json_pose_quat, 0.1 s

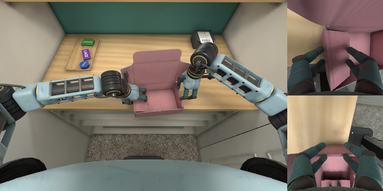R 431 -191 80, 0 2 -100, -100 -10 0, 44, tips 18 -30 131, 19 30 131, -19 30 131, -19 -29 131. L 415 30 55, 27 -32 -91, 0 -94 34, 54, tips 19 35 131, 19 -35 131, -19 -35 131, -19 37 131. Base. Head 0 60. Camera 117 1 585, 51 0 -86, 0 -100 0
{"right": {"position": [0.431, -0.191, 0.080], "rotation": [0.006, -0.741, 0.672, 0.007], "gripper": 0.044, "thumb": [0.018, -0.030, 0.131], "index": [0.019, 0.030, 0.131], "middle": [-0.019, 0.030, 0.131], "ring": [-0.019, -0.029, 0.131]}, "left": {"position": [0.415, 0.030, 0.055], "rotation": [0.170, 0.976, 0.026, 0.135], "gripper": 0.054, "thumb": [0.019, 0.035, 0.131], "index": [0.019, -0.035, 0.131], "middle": [-0.019, -0.035, 0.131], "ring": [-0.019, 0.037, 0.131]}, "base": [0.000, 0.000, 0.000], "head": [-0.001, 1.040]}

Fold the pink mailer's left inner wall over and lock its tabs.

{"right": {"position": [0.431, -0.192, 0.070], "rotation": [0.000, -0.743, 0.669, 0.002], "middle": [-0.019, 0.034, 0.132], "ring": [-0.019, -0.037, 0.133]}, "left": {"position": [0.416, 0.030, 0.053], "rotation": [0.169, 0.976, 0.026, 0.134], "gripper": 0.055, "thumb": [0.019, 0.036, 0.131], "index": [0.019, -0.036, 0.131], "ring": [-0.019, 0.034, 0.131]}}
